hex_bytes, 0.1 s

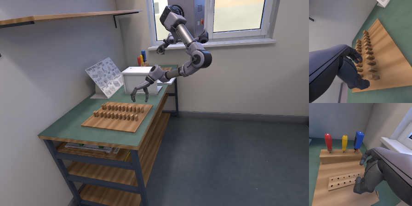R 19 418 1903, -29 94 -17, -62 -4 79, 23, tips 15 20 108, 23 73 109, 5 44 74, -11 40 66, -27 37 59. L -156 518 1034, -14 92 -37, 99 13 -5, 65, tips 15 -6 124, 24 -87 125, 5 -87 125, -14 -86 122, -36 -87 109. Base. Camera 1417, -5 47 88, 99 11 0

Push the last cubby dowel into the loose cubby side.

7378028807F975579CC26800800800800800800800800800800800800800800800800800800800800800520800800800800800800800800800800800800800800800800800800
